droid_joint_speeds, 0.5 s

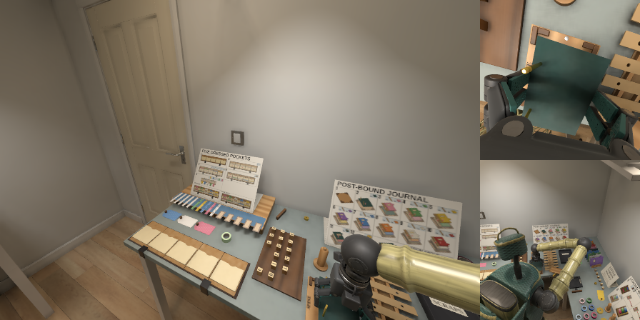R joints 110 5 72 118 -80 -67 -111, 467 201 60, 0 1 -100, 63 -78 -1, 104. Torso joints 560. Base. Head 65 23. Camera 90 83 645, 39 83 -39, 90 -43 0

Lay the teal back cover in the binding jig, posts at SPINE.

[-0.02, -0.03, -0.02, -0.02, -0.02, 0.02, -0.02, 0.15, 0.000, 0.000, 0.000, 0.000, 0.00, 0.00]
